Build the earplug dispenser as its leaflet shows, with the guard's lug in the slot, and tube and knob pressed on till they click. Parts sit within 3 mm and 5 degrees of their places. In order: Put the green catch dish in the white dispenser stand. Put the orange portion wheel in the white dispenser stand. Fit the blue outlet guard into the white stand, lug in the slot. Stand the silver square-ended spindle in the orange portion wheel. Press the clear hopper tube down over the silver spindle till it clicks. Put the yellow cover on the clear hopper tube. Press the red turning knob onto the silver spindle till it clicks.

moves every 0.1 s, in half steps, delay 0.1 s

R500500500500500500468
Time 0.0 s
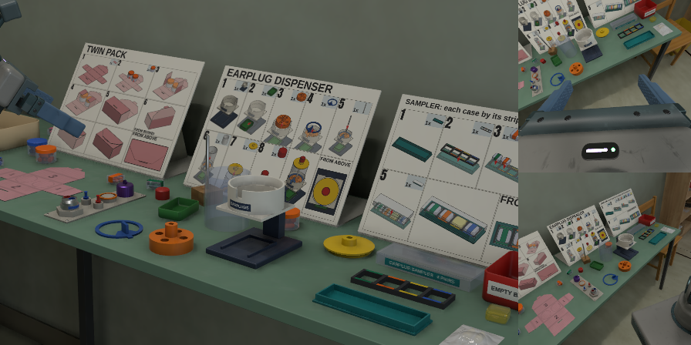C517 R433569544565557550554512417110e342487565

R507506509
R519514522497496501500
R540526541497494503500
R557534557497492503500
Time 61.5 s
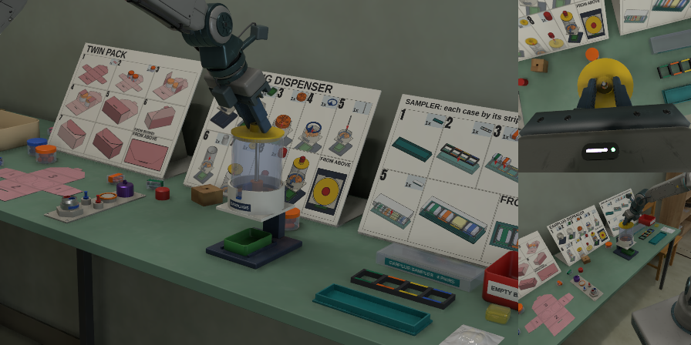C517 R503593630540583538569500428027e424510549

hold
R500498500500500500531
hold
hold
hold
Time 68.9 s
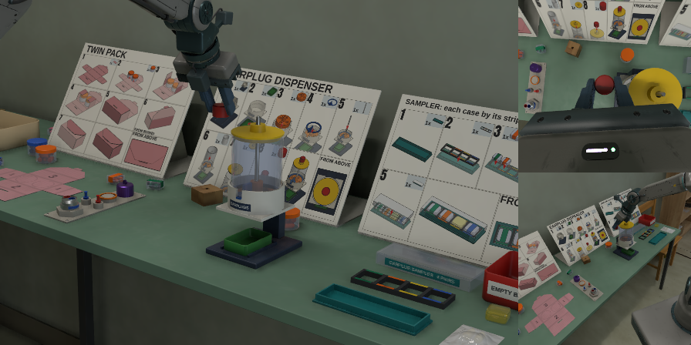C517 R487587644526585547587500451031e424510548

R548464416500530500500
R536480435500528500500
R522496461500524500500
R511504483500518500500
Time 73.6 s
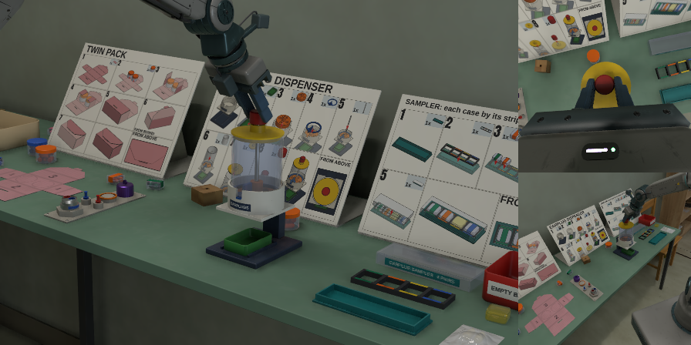C517 R503588630539584538569500428031e423509549

R498504499
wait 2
R500500500
R498494499
R500486500
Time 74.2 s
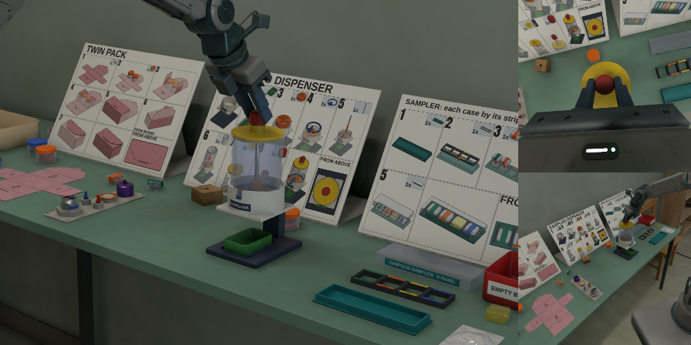C517 R503588630539584537569500428031e423509549

R500480500
R500486500
hold
hold
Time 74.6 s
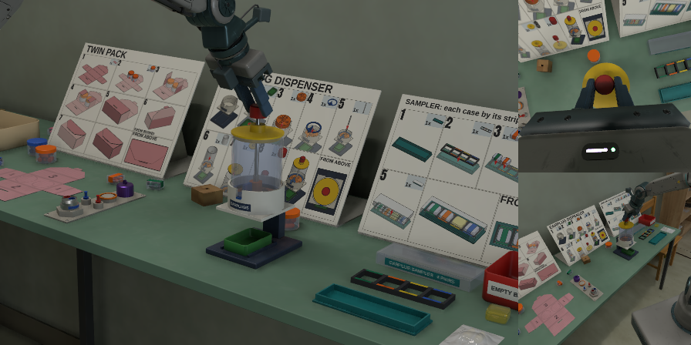C517 R503585630538585537569500428031e423509549

R501496503
R503494503
hold
hold
hold
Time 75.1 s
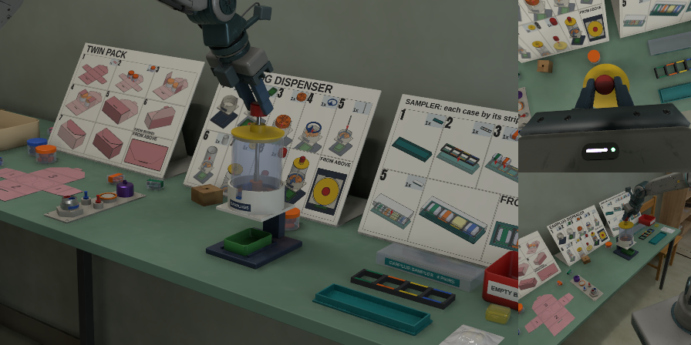C517 R504584631538585537569500428031e423509549

R498502499
R497504497
R497510497
R499514497
R500520500
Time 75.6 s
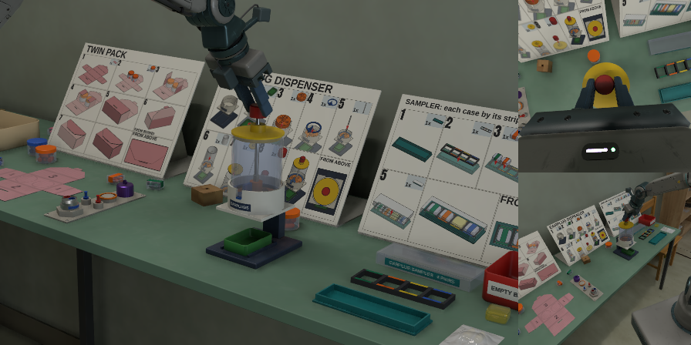C517 R503586630538585537569500428031e423509548

R500520500
R500516500
R499514497
hold
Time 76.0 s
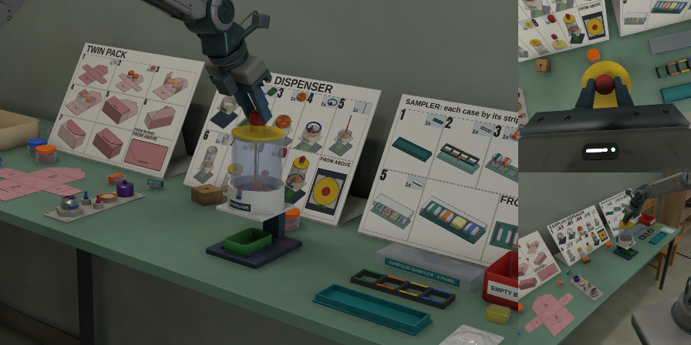C517 R503588630539584537569500428031e423509549

hold
R502510501
R502506501
R500504500e499498508
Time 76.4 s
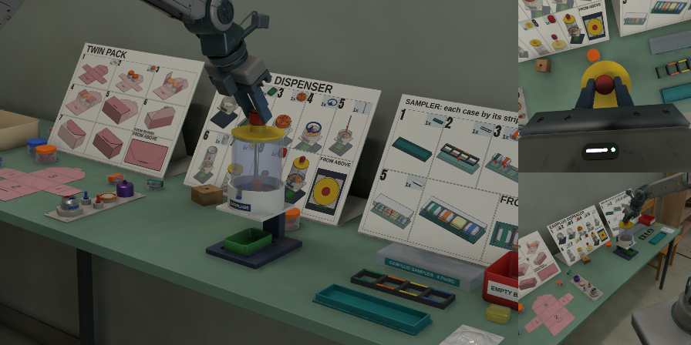C517 R503588630539584537569500428031e423509549

hold
hold
hold
R501504498499500502535
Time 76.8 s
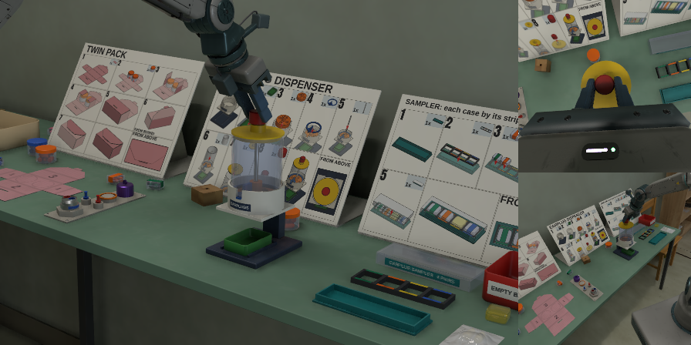C517 R503588630539584537569500428031e423509549

hold
hold
hold
R498496499
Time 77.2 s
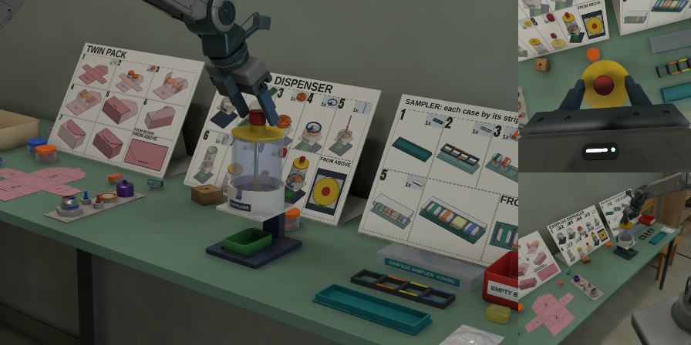C517 R503589630538585537569500428066e423509549

R494484493
R486470486
R476456478
R468450472
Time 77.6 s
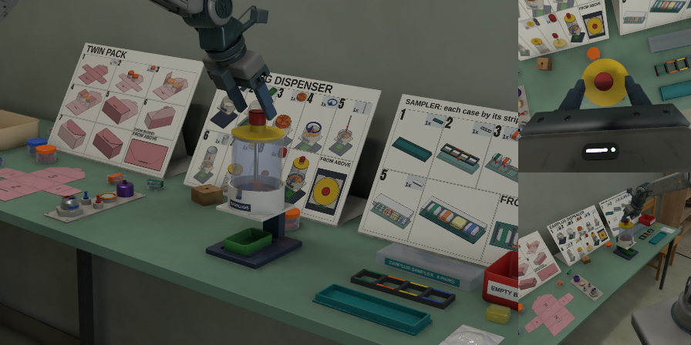C517 R502585628538585537569500428066e421507548

R461446463
R454446458e449476454
R453450456e454486441
R453456454e455490444
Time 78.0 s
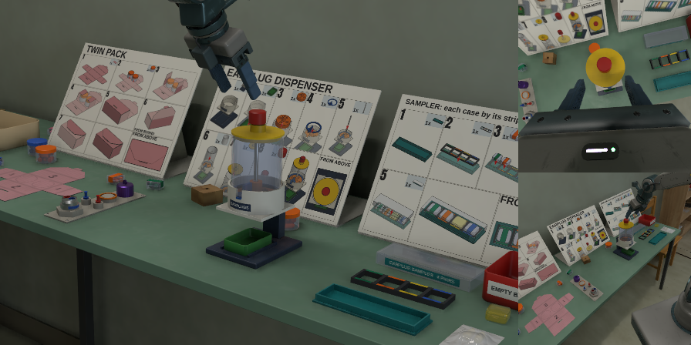C517 R493574621538585537569500428066e411502542

R463466462e460490459
R473476475e473496470
R487490489e490502481
Re499504491
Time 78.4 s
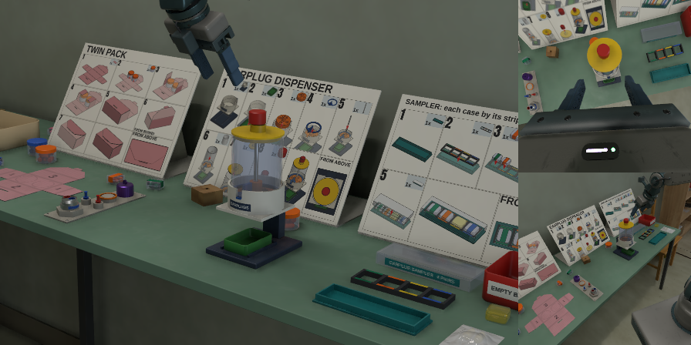C517 R487568615539585537569500428066e403500533

hold
R499500502
hold
hold
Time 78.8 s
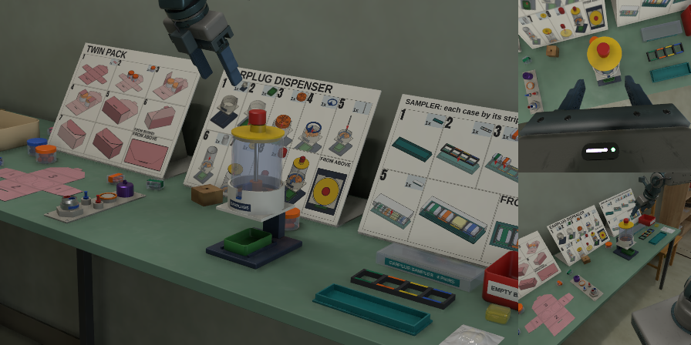C517 R486567614538585537569500428066e403500532

hold
hold
hold
hold
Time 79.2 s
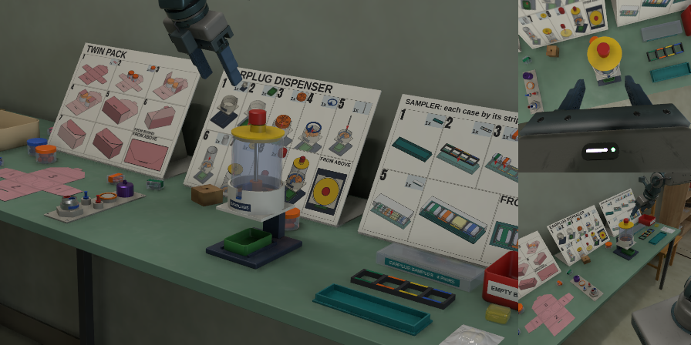C517 R486567614538585537569500428066e403500532

hold
hold
hold
hold
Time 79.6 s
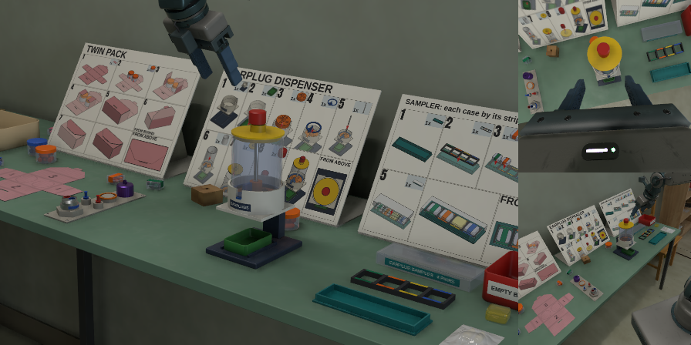C517 R486567614538585537569500428066e403500532

done
